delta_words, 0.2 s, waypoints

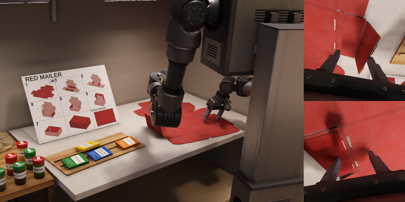R 339 716 1762, -25 94 23, -87 -11 -49, 71. L 69 651 1603, -12 95 29, -87 4 -50, 70. Base. Camera 741, 2 34 94, 100 -5 0

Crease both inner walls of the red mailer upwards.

R left 1 down 7 near 1 tipnear 1 tipleft 1 close 1 L right 34 down 5 away 21 tipaway 1 tipright 2 close 1 B500500500
